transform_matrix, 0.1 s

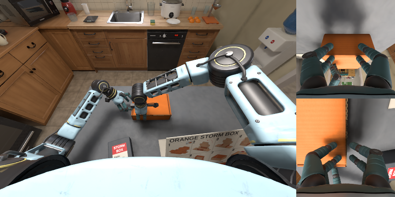R 367 39 100, 1 0 -100, -100 -2 -1, 28, tips 19 -27 130, 19 17 128, -19 17 128, -19 -18 128. L 440 127 90, 1 -52 -86, 100 1 0, 57, tips 19 37 131, 19 -37 131, -19 -37 131, -19 36 131. Base. Head 0 57. Camera 118 3 663, 54 0 -84, 0 -100 0
right matrix: 0.020 -1.000 0.007 0.367 -1.000 -0.020 0.000 0.039 0.000 -0.007 -1.000 0.100; gripper: 0.028; thumb: 0.019 -0.027 0.130; index: 0.019 0.017 0.128; middle: -0.019 0.017 0.128; ring: -0.019 -0.018 0.128
left matrix: -0.008 1.000 0.010 0.440 0.856 0.012 -0.517 0.127 -0.517 0.004 -0.856 0.090; gripper: 0.057; thumb: 0.019 0.037 0.131; index: 0.019 -0.037 0.131; middle: -0.019 -0.037 0.131; ring: -0.019 0.036 0.131
base: 0.000 0.000 0.000
head: -0.001 1.000

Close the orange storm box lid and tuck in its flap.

right matrix: 0.020 -1.000 -0.002 0.368 -1.000 -0.020 0.000 0.038 0.000 0.002 -1.000 0.098; gripper: 0.052; thumb: 0.019 -0.036 0.132; index: 0.019 0.036 0.131; middle: -0.019 0.036 0.131; ring: -0.019 -0.035 0.131
left matrix: -0.013 1.000 0.002 0.439 0.867 0.012 -0.498 0.124 -0.498 -0.005 -0.867 0.077; middle: -0.019 -0.039 0.132; ring: -0.019 0.041 0.132
